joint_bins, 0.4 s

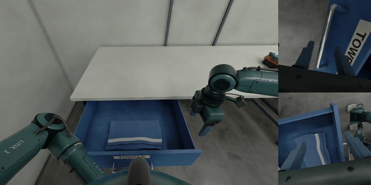R joints 96 58 -103 121 89 -81 -29, 384 -225 933, 0 0 -100, -100 -3 0, 80. L joints 60 12 -128 123 14 -97 41, 253 44 744, 54 0 -84, 84 2 54, 43. Torso joints 398. Base. Head 0 42. Camera 113 0 1333, 74 0 -67, 0 -100 0

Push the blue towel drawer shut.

128 128 128 128 128 128 128 185 116 122 120 91 106 144 128 99 128 128 128 128 128 128
